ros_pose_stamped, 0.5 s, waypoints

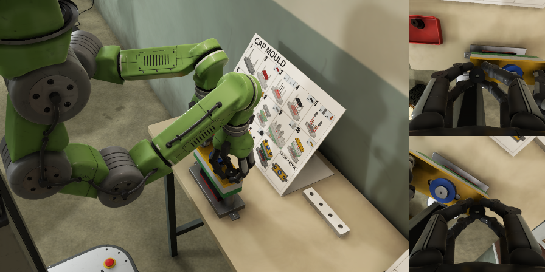R 444 -198 142, 0 0 -100, 51 -86 0, 9, tips 19 -12 146, 18 13 146, -18 12 146, -18 -11 145. L 449 -57 143, 0 0 -100, 0 -100 0, 12, tips 19 15 145, 18 -13 145, -18 -12 145, -18 13 145. Base. Camera 35 -767 920, 37 63 -68, 87 -49 2
right_pose: {position: {x: 0.4442, y: -0.1978, z: 0.1421}, orientation: {x: -0.964, y: -0.266, z: 0.000, w: 0.000}}
right_gripper: {position: 0.0086}
right_thumb: {thumb_x: 0.0191, thumb_y: -0.0120, thumb_z: 0.1457}
right_index: {index_x: 0.0184, index_y: 0.0126, index_z: 0.1460}
right_middle: {middle_x: -0.0184, middle_y: 0.0119, middle_z: 0.1459}
right_ring: {ring_x: -0.0184, ring_y: -0.0112, ring_z: 0.1452}
left_pose: {position: {x: 0.4492, y: -0.0575, z: 0.1427}, orientation: {x: -1.000, y: -0.002, z: 0.000, w: 0.001}}
left_gripper: {position: 0.0122}
left_thumb: {thumb_x: 0.0190, thumb_y: 0.0148, thumb_z: 0.1455}
left_index: {index_x: 0.0184, index_y: -0.0134, index_z: 0.1453}
left_middle: {middle_x: -0.0184, middle_y: -0.0123, middle_z: 0.1451}
left_ring: {ring_x: -0.0184, ring_y: 0.0133, ring_z: 0.1449}
base: {forward: 0.0000, left: 0.0000, turn_left: 0.000}

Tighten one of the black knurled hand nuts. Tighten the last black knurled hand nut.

right_pose: {position: {x: 0.4444, y: -0.1978, z: 0.1423}, orientation: {x: -0.735, y: -0.678, z: 0.001, w: 0.002}}
right_gripper: {position: 0.0230}
right_thumb: {thumb_x: 0.0191, thumb_y: -0.0188, thumb_z: 0.1462}
right_index: {index_x: 0.0184, index_y: 0.0191, index_z: 0.1461}
right_middle: {middle_x: -0.0184, middle_y: 0.0202, middle_z: 0.1463}
right_ring: {ring_x: -0.0184, ring_y: -0.0187, ring_z: 0.1458}
left_pose: {position: {x: 0.4500, y: -0.0572, z: 0.1425}, orientation: {x: -0.887, y: -0.463, z: -0.001, w: 0.000}}
left_gripper: {position: 0.0235}
left_thumb: {thumb_x: 0.0183, thumb_y: 0.0198, thumb_z: 0.1468}
left_index: {index_x: 0.0184, index_y: -0.0200, index_z: 0.1468}
left_middle: {middle_x: -0.0184, middle_y: -0.0205, middle_z: 0.1469}
left_ring: {ring_x: -0.0184, ring_y: 0.0202, ring_z: 0.1467}
